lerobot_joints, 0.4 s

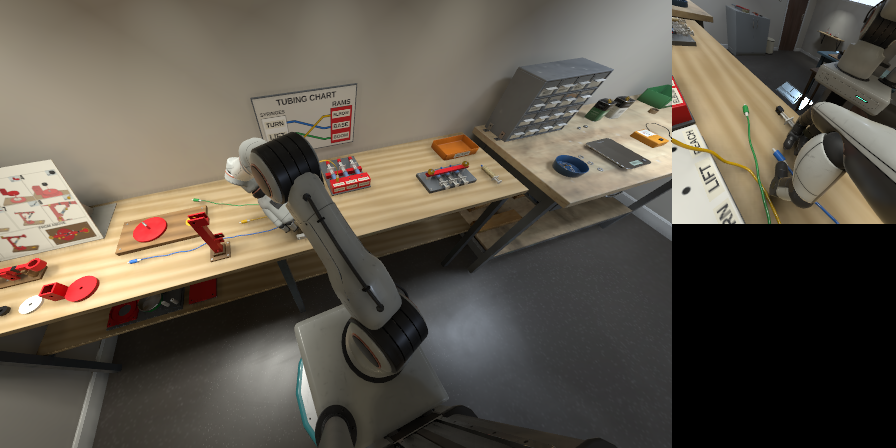R joints -19 47 82 -52 107 152, 578 58 862, 13 -28 -95, -90 -44 1, 13, tips 24 42 155, 25 91 156, 9 62 105, -14 57 94, -31 55 85. Torso joints 532. Base. Camera 10 130 1589, 55 -22 -81, -37 -93 0
{"j1.pos": -19.0, "j2.pos": 47.3, "j3.pos": 81.9, "j4.pos": -52.4, "j5.pos": 106.8, "j6.pos": 151.9, "grip.pos": 10, "thumb_x.pos": 24.3, "thumb_y.pos": 41.9, "thumb_z.pos": 154.5, "index_x.pos": 24.9, "index_y.pos": 90.9, "index_z.pos": 156.4, "middle_x.pos": 9.0, "middle_y.pos": 62.0, "middle_z.pos": 105.5, "ring_x.pos": -14.0, "ring_y.pos": 57.0, "ring_z.pos": 94.0, "little_x.pos": -30.6, "little_y.pos": 55.5, "little_z.pos": 84.8, "t1.pos": 531.5, "forward.pos": 0.0, "left.pos": 0.0, "turn_left.pos": 0.0}

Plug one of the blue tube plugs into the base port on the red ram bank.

{"j1.pos": -18.9, "j2.pos": 48.8, "j3.pos": 81.9, "j4.pos": -51.7, "j5.pos": 104.7, "j6.pos": 153.3, "grip.pos": 8, "thumb_x.pos": 24.8, "thumb_y.pos": 44.3, "thumb_z.pos": 154.9, "index_x.pos": 25.0, "index_y.pos": 88.7, "index_z.pos": 157.0, "middle_x.pos": 9.0, "middle_y.pos": 62.2, "middle_z.pos": 105.5, "ring_x.pos": -14.1, "ring_y.pos": 57.4, "ring_z.pos": 93.8, "little_x.pos": -29.9, "little_y.pos": 55.2, "little_z.pos": 84.2, "t1.pos": 531.5, "forward.pos": 0.0, "left.pos": 0.0, "turn_left.pos": 0.0}
